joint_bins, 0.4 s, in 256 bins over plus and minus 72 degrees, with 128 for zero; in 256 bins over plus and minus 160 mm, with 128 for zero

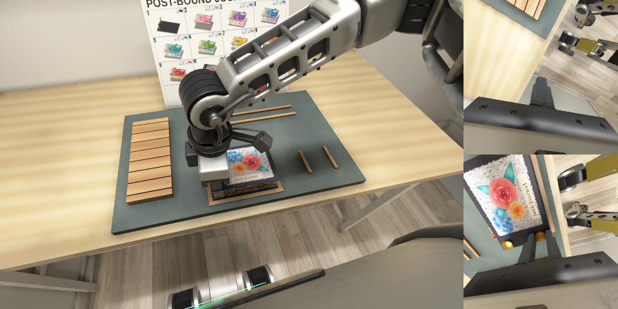R joints 99 21 -113 118 -91 68 -168, 327 -44 861, -1 0 -100, -99 13 1, 21. L joints 97 78 -79 139 -76 100 -16, 280 270 1000, 0 0 -100, -98 -21 0, 0. Torso joints 386. Base. Head -15 54. Camera 110 -19 1249, 56 -15 -81, -26 -96 0

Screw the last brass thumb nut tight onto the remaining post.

130 128 127 128 130 126 161 0 129 128 129 128 129 129 128 0 126 128 128 128 128 128
